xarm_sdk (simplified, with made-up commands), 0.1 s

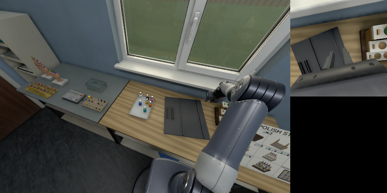R 676 -127 165, 34 4 -94, 12 -99 0, 28. Base. Camera 16 179 810, 63 22 -75, 32 -95 0
arm.set_servo_cartesian([676.2, -126.7, 164.9, -179.9, -20.0, 7.0])
arm.set_gripper_position(217)
base.move(0.0, 0.0, 0.0)

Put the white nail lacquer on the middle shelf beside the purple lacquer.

arm.set_servo_cartesian([677.6, -66.3, 159.9, -179.8, -20.5, 8.5])
